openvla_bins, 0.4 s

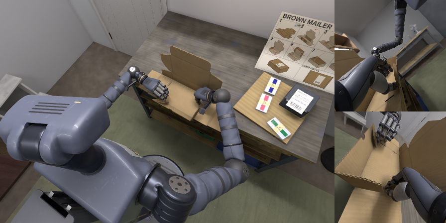R 181 -48 1004, 12 39 91, -66 -66 36, 0, tips 13 39 123, 21 51 126, 4 53 124, -13 53 121, -28 53 109. L -29 -75 1021, 65 63 41, -43 -14 89, 33, tips 15 -23 124, 21 -71 126, 4 -71 125, -13 -72 122, -27 -74 109. Base. Camera 1722, -11 -42 -90

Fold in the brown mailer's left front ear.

128 128 128 128 128 128 0 128 128 128 128 128 128 128 128 128 128 128 128 128 128 128 123 115 131 130 119 118 90 128 129 128 128 128 128 128 128 128 128 128 128 128 128 128 128 128 128
